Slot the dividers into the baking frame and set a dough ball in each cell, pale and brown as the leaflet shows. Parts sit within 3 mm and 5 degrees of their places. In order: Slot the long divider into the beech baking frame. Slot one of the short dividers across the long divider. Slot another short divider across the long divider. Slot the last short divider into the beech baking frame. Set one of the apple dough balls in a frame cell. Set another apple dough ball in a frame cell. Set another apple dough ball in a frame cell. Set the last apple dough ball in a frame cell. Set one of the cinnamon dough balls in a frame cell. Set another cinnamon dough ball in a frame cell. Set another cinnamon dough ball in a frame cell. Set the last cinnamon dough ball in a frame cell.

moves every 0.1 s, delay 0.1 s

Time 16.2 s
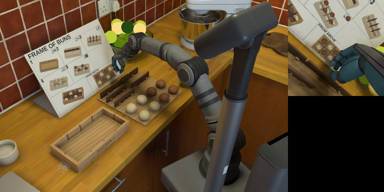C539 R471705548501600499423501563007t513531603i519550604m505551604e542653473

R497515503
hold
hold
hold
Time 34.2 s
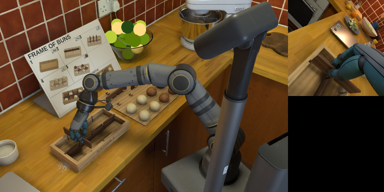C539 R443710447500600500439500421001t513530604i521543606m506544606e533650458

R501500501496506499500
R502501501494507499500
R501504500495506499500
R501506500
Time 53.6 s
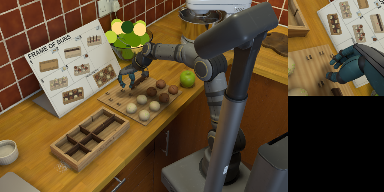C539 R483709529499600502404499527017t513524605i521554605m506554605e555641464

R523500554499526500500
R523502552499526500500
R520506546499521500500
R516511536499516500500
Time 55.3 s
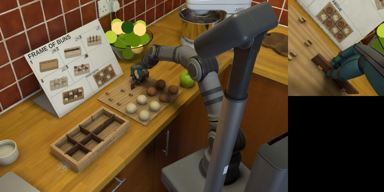C539 R493720552500600501421500561006t513530605i520548606m506549605e552649474

R501501500t500501499i500499499m500495500
Rt500506498i499497498m499499499
Rt501510496i499495498m499498498
hold
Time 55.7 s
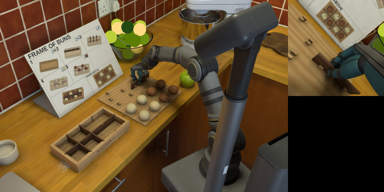C539 R493722552500600500421500561002t512531605i520546606m506546606e552649474

hold
R500494500m500496499
R500487500
R500474499
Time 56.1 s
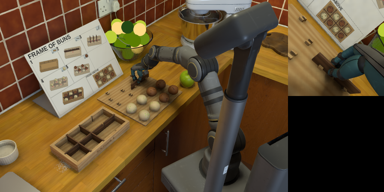C539 R493721552500600500421500561001t513533605i521546606m505546605e552649474

R499465495500499500500
R495464484500494500500
R490469472500488500500
R486480463500482500500
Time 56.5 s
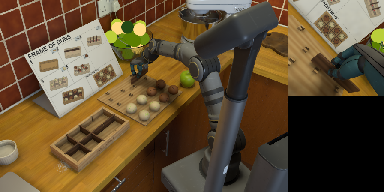C539 R492712550500600501419500559001t512533605i521545606m506546606e552646471

R485488459500478500500
R484495458499476500500
R484498458499474500500
R484499458499474500500
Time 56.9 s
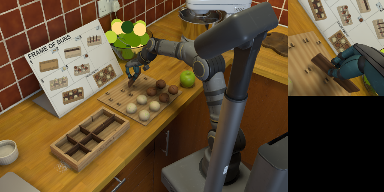C539 R487708537500600501408500540001t512533605i521545606m506547606e555642467

R485499458500474500500
R485500458500474500500
R484499458500474500500
R485500458499474500500
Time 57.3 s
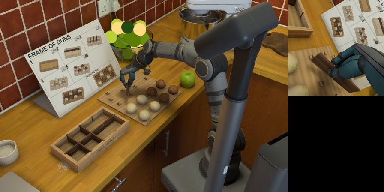C539 R483708526500600501401500517001t512533605i521545606m506547606e556641465

R485499459499474500500e495499496
R485500459499474500500
R484500458499474500500
R484500458499474500500t502508498m499496497
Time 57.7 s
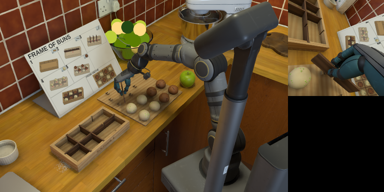C539 R478708511500600501401500485001t512533605i521545606m506547606e555640464

R484499458499474500500
R485499458500474500500
R485499458500474500500
R485499458500474500500
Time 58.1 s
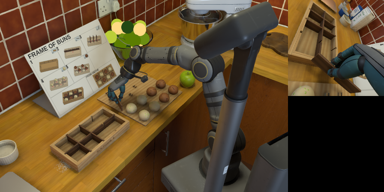C539 R473708498500600500409500459001t513532605i521545606m505546605e553641463

R484499458500474500500
R485500459499474500500
R485501459499475500500
R487502463499478500500
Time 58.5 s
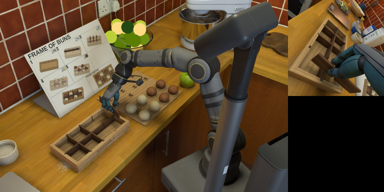C539 R468708485500600500424501436001t513532605i521545606m505546605e550642463

R488504467499482501500
R491505476500487501500
R495507484
R498506492
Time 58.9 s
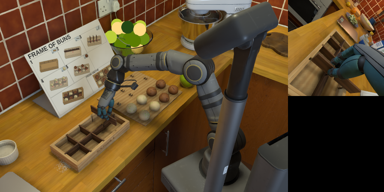C539 R464709475500600500437500422001t513532605i521545606m505546605e547644464

hold
Rt501508498i498494498
hold
hold
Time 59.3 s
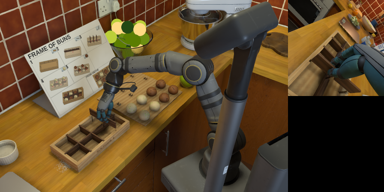C539 R464710474500600500439500421001t513532605i520545606m505546605e546644464

R500499501498501499500
R500500501495503496500
R499502501493503495500
R500505501
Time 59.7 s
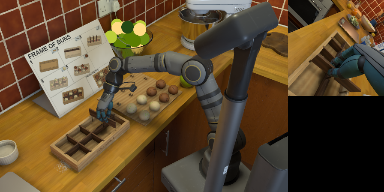C539 R464710474502600497437499422001t512532605i520545606m505546605e545645464

R500506501
R501507500
R500506501
R499504502
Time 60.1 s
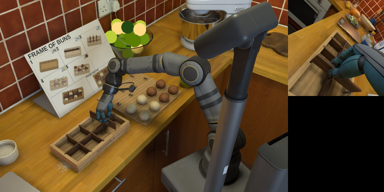C539 R464712474504600494436498423001t512532605i520545606m505546605e544646466

R498502502t501509497i499495498m500497499
R499502502501500501500
R500502501502500502500
R501503500502501503500
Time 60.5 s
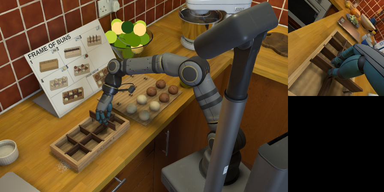C539 R463713474504600494436498423001t512532605i520545606m505546605e543647466

R502504499502501504500
R503504499502500503500
R503504499
R502502499501500501500
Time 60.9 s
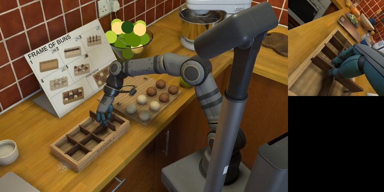C539 R463715474500600496436497423001t512532605i520545606m505546605e545646466

hold
hold
hold
hold
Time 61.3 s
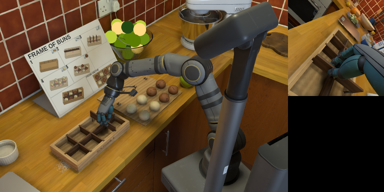C539 R464715474500600497436498423001t512532605i520545606m505546605e545645465

R501498500502500501500
R502496500504500502500
R502494500505501503500
R503495499
R502497499502500501500
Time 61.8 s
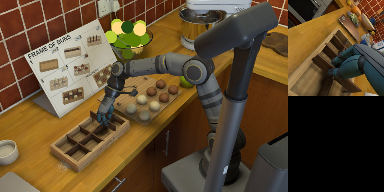C539 R464714474498600501436499424001t512532605i520545606m505546605e546644464

R502500500500500499500
R500501501498500497500
R500502501
R500502501497500496500
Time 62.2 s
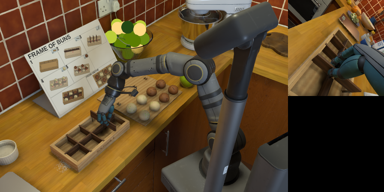C539 R464714474499600501435500424001t512532605i520545606m505546605e547643463

R500503501
R500503501498500497500
R500502501
hold
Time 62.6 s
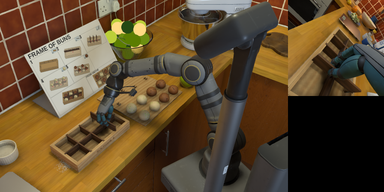C539 R464715474502600499435500424001t512532605i520545606m505546605e545645464

hold
hold
R501504500
R502509500501501501500
R502514500
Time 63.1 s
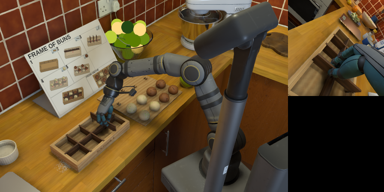C539 R464715474503600498435500424001t512532605i520545606m505546605e545645465

R502515500
R501514500
R501512500t501507498i499496498m500498499
Rt500502500i500499500m500499500
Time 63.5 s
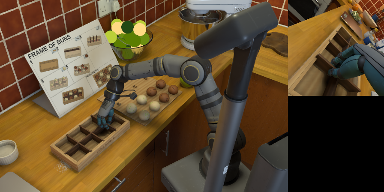C539 R464720474502600499435501424001t512532605i520545606m505546605e545646465

R500504501t500499500i500501500m500501500
Rt500499500i500501500m500501500
Rt500498500i500502500m500502500
Rt500498500i500503500m500503500
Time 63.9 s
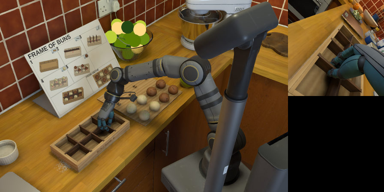C539 R464722474502600499435501424004t512530605i520546606m505547605e544646466

Rt500495500i500507500m500506500
Rt501494499i500507499m500506500
Rm500504500
Rt501498499
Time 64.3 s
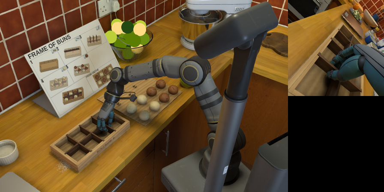C539 R464722474502600499435501424013t512527605i520552606m505552605e544647466

R501500500
hold
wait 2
R501486501t500494500i500506500m500506500
R502473502500501500500t500488500i500511500m500512500
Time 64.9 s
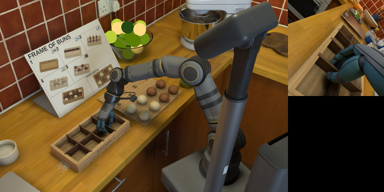C539 R464722474502600499435501424017t513524604i520554605m505554605e544647466

R510463506500506500500t500484500i500516500m500516500
R521463511500513501500t500485500i500514500m500515500
R532471517500519501500m500509500
R541482522501523500500
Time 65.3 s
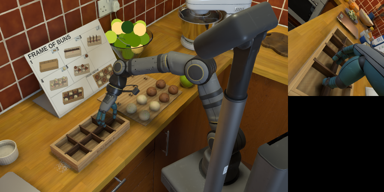C539 R467712476501600499429500429050t512508605i520571605m505571605e548643463

R545491525500525500500
R547497527500525500500i500501500
R547499527500526500500
R548500526500526500500
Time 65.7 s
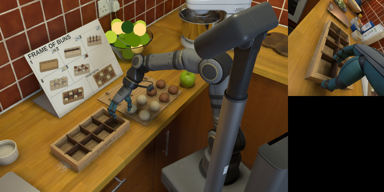C539 R480709483500600499414500450056t513505604i520573605m505573605e558636455

R548501526501526500500
R547502526501525500500
R541507523501522500500
R532510518500517500500
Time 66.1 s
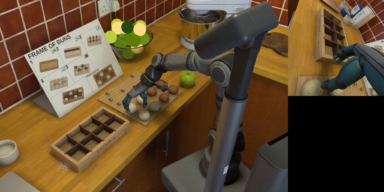C539 R495709491500600500403500475056t512505604i520573605m505573605e565632446

R521510511500511500500
hold
R505503503
hold
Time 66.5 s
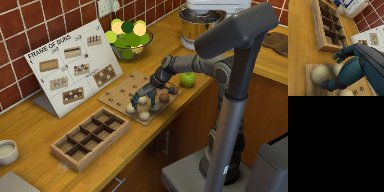C539 R501712494499600500401499487056t512505604i520573605m505573605e567632443

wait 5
R499500501
hold
hold
hold
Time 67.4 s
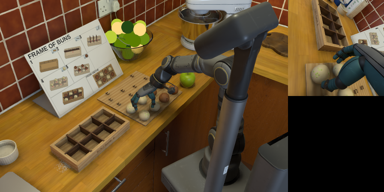C539 R501712495500600500401500488056t512505604i520573605m505573605e567632443

hold
Ri499501500
Rt500496501i498505501m499490497
Rt500491500i496510500m499474485
Rt500487499i494511499m499468469
Rt500488498i494510498m500475466
Rm501488475
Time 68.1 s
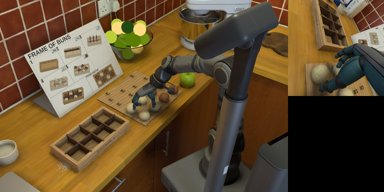C539 R501712495500600500401500488056t512497605i516583605m504549591e567632443

Rm501496489
Ri500501500m501498494
Rm500499495
Rm500500496
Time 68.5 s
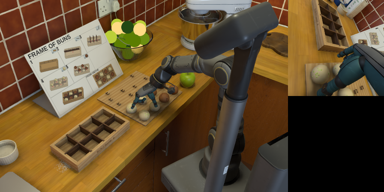C539 R501712495500600500401500488061t512490603i512589604m505537567e567632443

R501505501t500510502i500495502
R501515500500500499500t500516502i500489502
R501524500t500514501i500489501
R500528500t500504500i500489500
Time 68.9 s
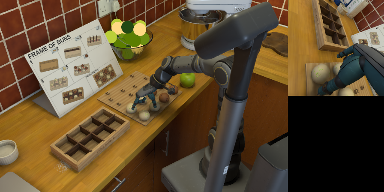C539 R501713495500600500401500488051t512497605i513584605m505537562e566632443

R500525500t500502499i500497499
Rt500501500i500499500
Rt500507500i500496501m500500499
Rt500501500i500498500m500500501
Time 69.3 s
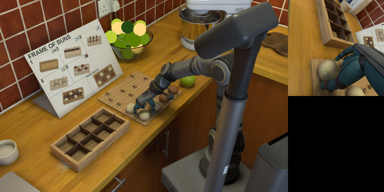C539 R501721495501600500401501487040t513504604i513576605m505537562e565633447

Rt500503500i500495500m500500499
Rt500499500i500500499m500500501
Rt500503500i500495500
Rt500503500i500495500
Ri500494500
Rt500504500i500495500
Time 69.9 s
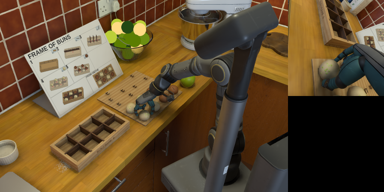C539 R501722495501600500401501488032t512508605i513569605m505537563e565633448

Rt500504500i500495500
Rt500504500i500498500
Rt500502500i500497500m500500499
Rt500504500i500496500m500500497
Rt500505499i500494499
Rm500500497
Rm500500497
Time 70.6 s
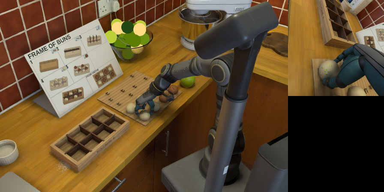C539 R501722495501600500401501488027t513511605i513564605m505537560e565633447

Rt500505500
Rm500500498
hold
hold
R501490501
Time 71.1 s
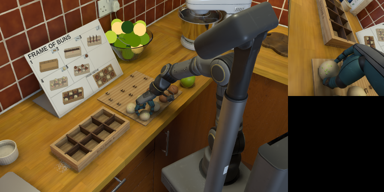C539 R501722495501600500401501488026t512511605i513564605m505537557e565633448

R499479500
R492465494
R483457485
R469464472
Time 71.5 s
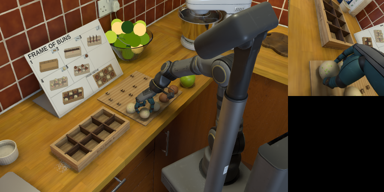C539 R501718495500600500401500488026t512512605i513563605m505537557e566632445

R457477460
R448489453
R443496449
R442498448
